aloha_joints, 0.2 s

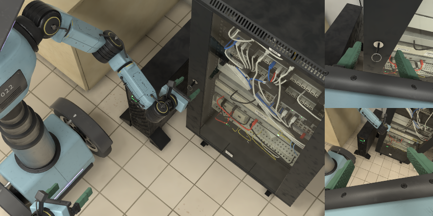R joints 55 35 -37 96 110 -85 103, 442 -86 1010, -17 84 -51, 83 41 39, 110. L joints 13 31 -27 70 -27 -94 -71, 382 543 649, -1 91 -42, 100 0 -3, 70. Torso joints 221. Camera 948 -221 2543, -28 30 -91, 76 65 -2
[0.230, 0.542, -0.472, 1.230, -0.479, -1.632, -1.238, 0.64, 0.954, 0.608, -0.640, 1.676, 1.927, -1.484, 1.795, 1.00, 0.221]

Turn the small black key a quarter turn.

[0.218, 0.511, -0.493, 1.357, -0.506, -1.764, -1.271, 0.92, 0.954, 0.608, -0.640, 1.676, 1.927, -1.484, 1.795, 1.00, 0.221]
